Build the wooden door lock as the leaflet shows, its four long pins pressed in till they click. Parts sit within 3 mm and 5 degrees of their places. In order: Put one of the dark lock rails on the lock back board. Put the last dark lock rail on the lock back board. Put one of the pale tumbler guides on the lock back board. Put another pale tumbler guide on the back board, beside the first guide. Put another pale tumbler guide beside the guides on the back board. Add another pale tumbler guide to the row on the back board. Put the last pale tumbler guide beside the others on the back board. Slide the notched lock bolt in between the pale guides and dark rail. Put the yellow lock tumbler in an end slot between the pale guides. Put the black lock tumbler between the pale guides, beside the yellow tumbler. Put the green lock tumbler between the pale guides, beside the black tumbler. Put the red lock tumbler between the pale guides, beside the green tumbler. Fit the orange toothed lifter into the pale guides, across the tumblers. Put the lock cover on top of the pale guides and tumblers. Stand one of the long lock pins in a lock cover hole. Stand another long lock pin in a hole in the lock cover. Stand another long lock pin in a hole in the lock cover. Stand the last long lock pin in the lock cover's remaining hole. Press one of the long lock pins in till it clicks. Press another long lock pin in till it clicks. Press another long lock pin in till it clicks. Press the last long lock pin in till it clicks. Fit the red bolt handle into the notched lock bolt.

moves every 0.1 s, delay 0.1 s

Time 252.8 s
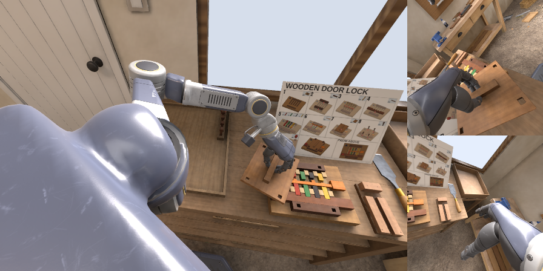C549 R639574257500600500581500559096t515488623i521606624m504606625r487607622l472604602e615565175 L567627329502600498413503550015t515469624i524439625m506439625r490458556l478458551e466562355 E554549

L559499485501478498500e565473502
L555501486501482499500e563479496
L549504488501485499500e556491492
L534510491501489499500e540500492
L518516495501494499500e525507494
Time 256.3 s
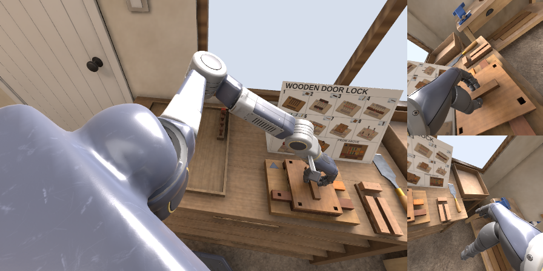C549 R639574257500600500581500559096t515488623i521606624m504606625r487607622l472604602e615565175 L599637321504600497401505513025t515473624i524433625m506433625r490459559l478459553e504557354 E554549

Lr500500504
Lr500500502l501501504
Lr500500502l500500502
hold
hold
L499498499e501495500
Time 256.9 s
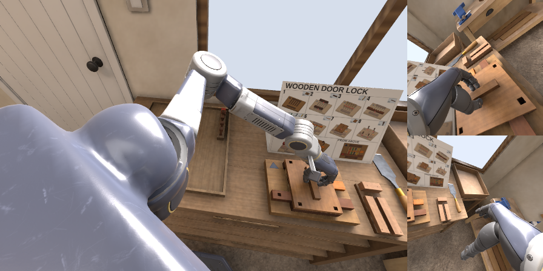C549 R639574257500600500581500559096t515488623i521606624m504606625r487607622l472604602e615565175 L599637321504600497401505513026t515474624i524433625m506433625r490460565l479461559e504557354 E554549

L499495499
L499492499
L498490499r500500501
L498487500
L499486500
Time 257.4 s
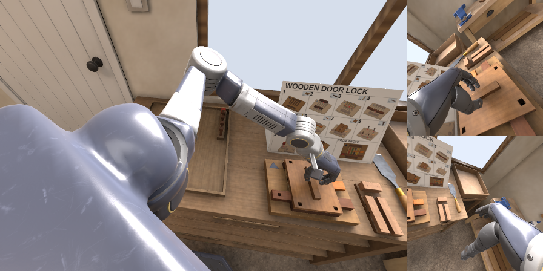C549 R639574257500600500581500559096t515488623i521606624m504606625r487607622l472604602e615565175 L598634321504600497401505513026t515474624i524433625m506433625r490460566l479461559e504554354 E554549

L499491499
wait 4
Li500499500
Lt500504502i499494502m500503498
Lt500516503i497482503m499516486
Lt500528501i496472501m499523469
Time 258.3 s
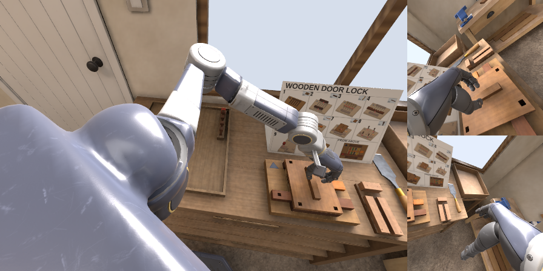C549 R639574257500600500581500559096t515488623i521606624m504606625r487607622l472604602e615565175 L598631321504600497401505513027t515475624i524431626m506433624r490460566l479461559e503552355 E554549

Lt501532498i494469497m500519458
Lt500524496i494479495m501508465
Lt500513497m501502483
Lm500501494
Lm500500497
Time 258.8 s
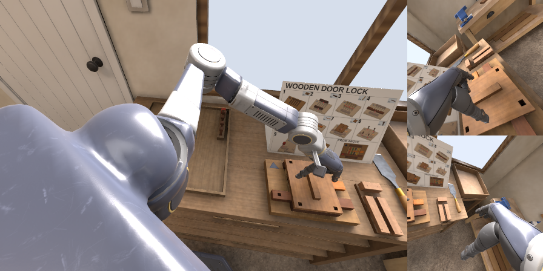C549 R639574257500600500581500559096t515488623i521606624m504606625r487607622l472604602e615565175 L598631321504600497401505513068t515511623i516398625m506456577r490460566l479461559e503552355 E554549

hold
L499498500t500496501i499503500
L498491501t500489501i499511500
L495483505501500499500t500486501
L486480515502500499500t500487500i500506499e483486503
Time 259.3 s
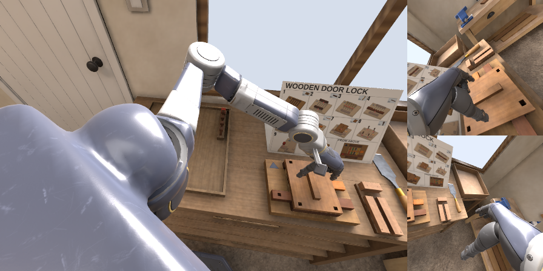C549 R639574257500600500581500559096t515488623i521606624m504606625r487607622l472604602e615565175 L598628321504600497401505513058t515505624i515407627m506456575r490460566l479461559e502552355 E554549

L477481527502500500500t500489500i500508499
L469487538503501500500t500488500i500511500
L464493544504501500500t500487500i500512500e457502504
L462498547504500500500t500489500i500512500e454505502
L462499547505500499500t500490500i500512500e455510499
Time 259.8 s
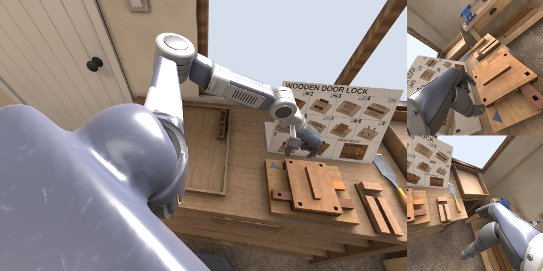C549 R639574257500600500581500559096t515488623i521606624m504606625r487607622l472604602e615565175 L584621340505600503401505514032t515486624i515421625m506456575r490460566l479461559e485547357 E554549

L462500547505500499500t500491500i500511500e457511496
L462500546505500500500t500491500i500506500e463512494
L462499547506500500500t500500499i500503500e464513492
L462500547506500500500t501493498i502511497m500500498r500500498l500500499e468514491
L462500547506500499500t500499500i500502500m500499500r499500500l501500500e471513490
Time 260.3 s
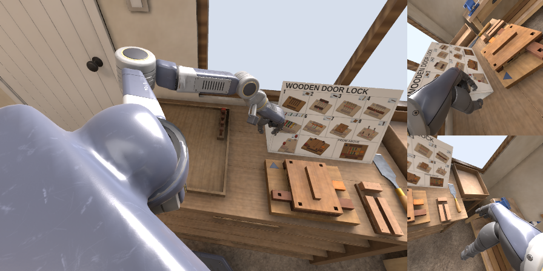C549 R639574257500600500581500559096t515488623i521606624m504606625r487607622l472604602e615565175 L563621367507599513401505514016t515476624i515432626m506457574r490460566l479461559e462553354 E554549

L462500547506500499500t501491499i501508498m500500499r500500499l500500499e478514491
L462499546506500500500t501486497i501511497m500500497r500500497l500500498e481515491
L462500546506501500500t500501500i500499500m500500501r500500501l500500501e487515493
L463501547505501500500i499492502r500500501e491514494
L463502546504500500500m500500502e496513496
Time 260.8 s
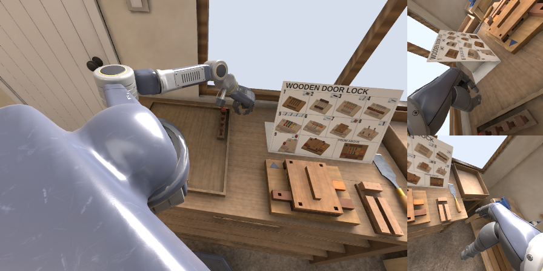C549 R639574257500600500581500559096t515488623i521606624m504606625r487607622l472604602e615565175 L543621394508597523401505515002t516466623i516442623m506456573r490460565l479461558e449561349 E554549

L467508541504500500500t499504501m500500501e500513498
L472515534504500499500t500501501e504516500
L482519522
L491519510
L497514502501500501500
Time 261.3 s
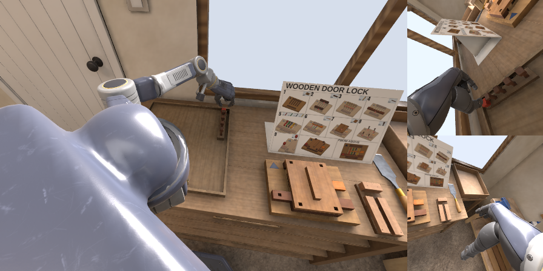C549 R639574257500600500581500559096t515488623i521606624m504606625r487607622l472604602e615565175 L529629412510596528401505515013t515473624i515434625m506456575r490460566l479461560e448570347 E554549

L500508500
L500504499
hold
L499500498
hold
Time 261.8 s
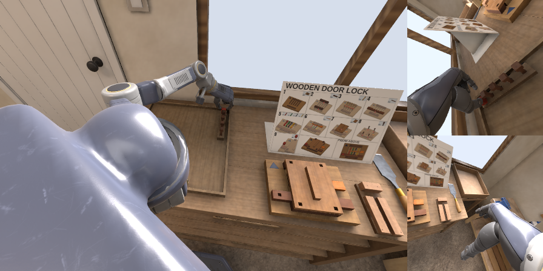C549 R639574257500600500581500559096t515488623i521606624m504606625r487607622l472604602e615565175 L529633413509595529401505515013t515473625i515434625m506456575r490460566l479461560e449573347 E554549

hold
L500499499
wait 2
L500504499501499499500
L500510499
L499512498501499499500
L500509498
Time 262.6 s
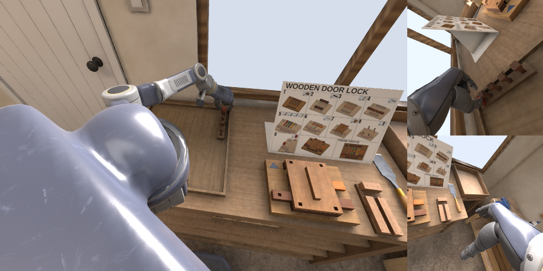C549 R639574257500600500581500559096t515488623i521606624m504606625r487607622l472604602e615565175 L529635413509595529401505514013t515473625i515434625m506456575r490460566l479461560e449575347 E554549

L500505499
L500501499
hold
hold
L499499499t500495500i500504500
L499500499t500494500i500505500
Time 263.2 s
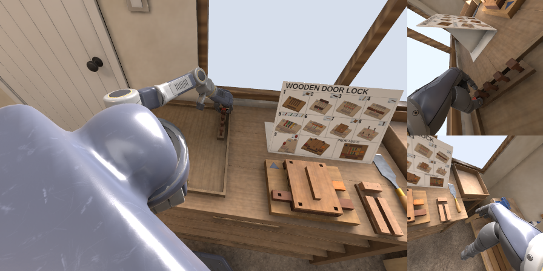C549 R639574257500600500581500559096t515488623i521606624m504606625r487607622l472604602e615565175 L529638412510595530401506514013t515473625i515434625m506456575r490460566l479461560e449577346 E554549

Lt500494500i500505500
Lt500495500i501506500
L500499499t500499499i500502499
Lt501495498i501506498m500500499r500500499l500500499
L500498499t501490497i501509497m500500497r500500497l501500497
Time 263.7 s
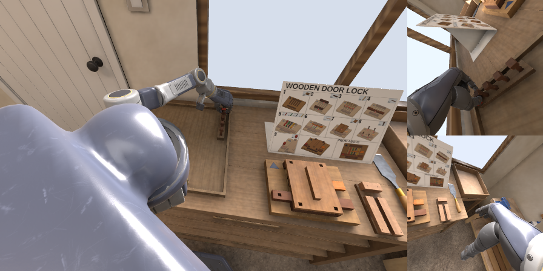C549 R639574257500600500581500559096t515488623i521606624m504606625r487607622l472604602e615565175 L529638413510595530401506514005t515468625i516439626m506456575r490460566l479461560e449577346 E554549

L500490499t501489497i501509497e500491503
L501479497500502500500m500500497r500500497
L506470491500507500500m500500497r500500497l501500497
L513466482500512500500m500500497
L524472469500518500500m500500497r500500497e506488506
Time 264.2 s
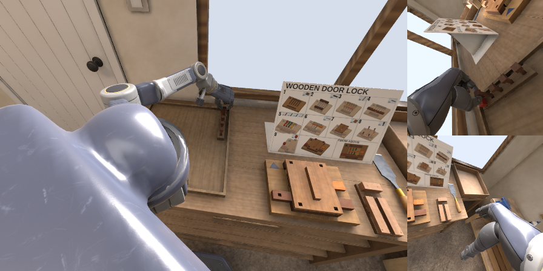C549 R639574257500600500581500559096t515488623i521606624m504606625r487607622l472604602e615565175 L530631411511595529402506518004t515467624i516440625m506456571r490460562l479461556e449572347 E554549

L534480458500524500500m500500497r500500497l500500498e514492509
L539489453500530501500e523497511
L540495451500533500500m500500497r500499498l500500498e532500514
L540498452499535500500e537503512
L540499452499536500500m500500497r499499498l500499499e546502513
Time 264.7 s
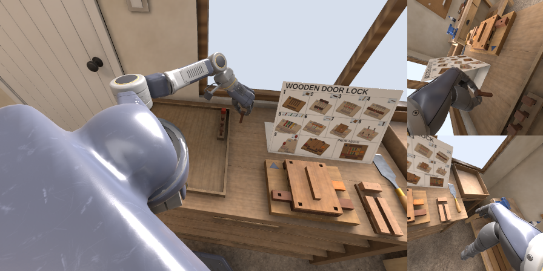C549 R639574257500600500581500559096t515488623i521606624m504606625r487607622l472604602e615565175 L548622389523595521421505562004t515467624i516440625m507456567r491460558l479461553e457569352 E554549

L541500451499536500500e551499511
L541499451500535500500e556498508
L540499451500533501500m500499498r500498499l500499499e558498503
L540499452500530501500e559498498
L538499455500525500500e555498494
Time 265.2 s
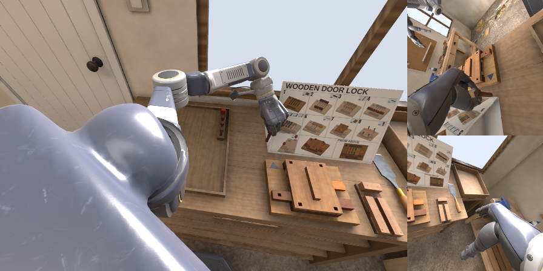C549 R639574257500600500581500559096t515488623i521606624m504606625r487607622l472604602e615565175 L571622362530595502477505597004t515467624i516440625m507456564r490459557l479460552e484568356 E554549

L533499460500519500500e549498492
L525500470500513500500e536498491
L516501479500507500500
L507503489500503499500
L501505497
